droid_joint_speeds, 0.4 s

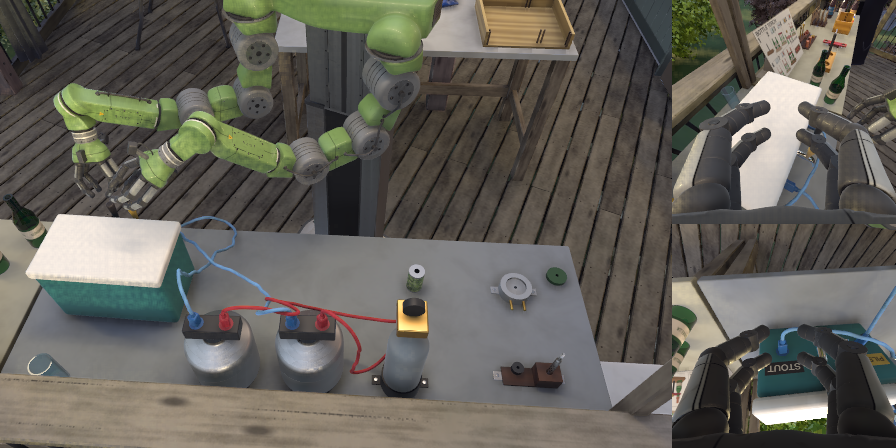R joints 45 9 67 41 80 -144 -90, 508 -486 976, 32 22 -92, -38 92 9, 30, tips 19 -23 147, 18 23 147, -18 24 147, -18 -23 147. L joints -42 21 45 67 27 -87 114, 590 -279 1139, 62 -61 -50, -70 -71 0, 30, tips 18 23 147, 18 -23 146, -18 -23 147, -18 23 146. Torso joints 690. Base. Camera 1093 540 2033, -56 -28 -78, -44 90 -1

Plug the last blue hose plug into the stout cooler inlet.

done
